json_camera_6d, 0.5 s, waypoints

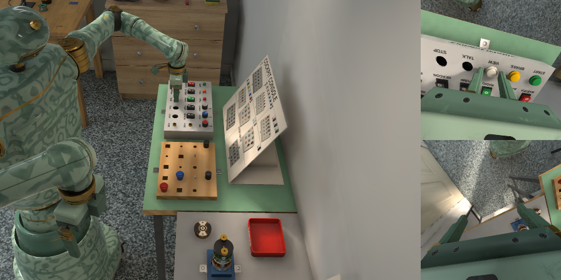R -262 191 820, -6 73 68, 26 -64 72, 110. L -138 -179 1551, -6 72 69, -2 -69 72, 33. Base. Camera 969, 5 -73 -68
{"right": {"position": [-0.262, 0.191, 0.820], "rotation": [-0.964, -0.216, 0.155, 0.260, -0.644, 0.719], "gripper": 0.110}, "left": {"position": [-0.138, -0.179, 1.551], "rotation": [-0.998, -0.032, -0.058, -0.020, -0.690, 0.724], "gripper": 0.033}, "base": [0.000, 0.000, 0.000]}

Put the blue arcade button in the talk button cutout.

{"right": {"position": [-0.262, 0.191, 0.819], "rotation": [-0.964, -0.216, 0.155, 0.260, -0.644, 0.719], "gripper": 0.110}, "left": {"position": [-0.135, -0.179, 1.522], "rotation": [-0.998, -0.021, -0.052, -0.023, -0.688, 0.725], "gripper": 0.033}, "base": [0.000, 0.000, 0.000]}
